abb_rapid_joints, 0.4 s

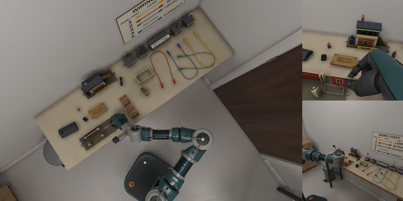R joints 77 99 -90 130 46 -39 96, 460 -316 114, 31 44 -84, 85 -53 3, 0, tips 15 40 124, 17 54 125, 7 45 63, -10 42 56, -22 42 51. Torso joints 627. Base. Camera 276 -451 1277, 6 -9 -99, -84 -54 0
MoveAbsJ [76.7,98.7,-90.3,130.3,46.1,-39.3,95.5], vmax, fine, tool0;
g_MoveTo 0.0;
Set_thumb [15.3,39.6,124.2];
Set_index [16.6,53.7,125.2];
Set_middle [6.6,45.3,62.6];
Set_ring [-10.3,42.0,55.8];
Set_little [-21.9,41.7,51.0];
Set_torso [627.4];
Set_base [0.0,0.0,0.0];

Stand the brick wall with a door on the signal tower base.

MoveAbsJ [77.4,84.7,-87.4,135.0,38.7,-55.1,109.8], vmax, fine, tool0;
Set_thumb [16.3,49.4,121.1];
Set_index [18.6,45.0,122.2];
Set_middle [6.6,45.2,62.4];
Set_ring [-10.5,42.2,55.6];
Set_little [-21.5,41.7,50.9];
Set_base [0.0,-0.2,0.0];
